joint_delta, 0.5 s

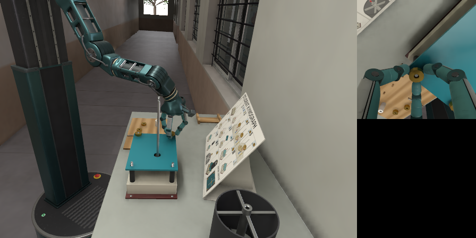R joints -2 25 62 31 -62 127, 562 65 132, -2 0 -100, -68 -73 2, 30, tips 0 -24 152, 20 12 153, -20 12 153. Torso joints 809. Base. Camera 954 -629 586, -42 80 -44, 87 49 6

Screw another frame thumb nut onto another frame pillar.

R503519469575365272510t500495500i505503500m496503500 B500500500
